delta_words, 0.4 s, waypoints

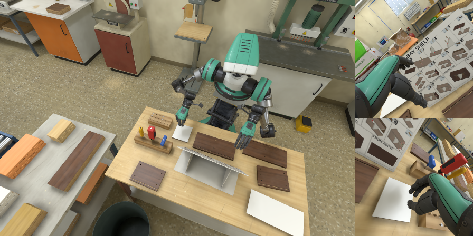R 74 1102 781, -1 100 -6, -52 -5 -85, 15, tips 15 32 124, 24 62 125, 6 61 125, -10 40 67, -21 39 60. L 402 948 548, -19 94 -29, 50 34 79, 96, tips 15 12 123, 21 -106 124, 4 -106 125, -13 -107 122, -28 -104 102. Base. Camera 1209, 2 80 60, 100 -3 0

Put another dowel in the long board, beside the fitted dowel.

R left 127 up 8 away 41 tipaway 3 cw 22 tipright 1 open 1t500500500i500500501m500500500r500500500l500500500 L right 0 B500500500
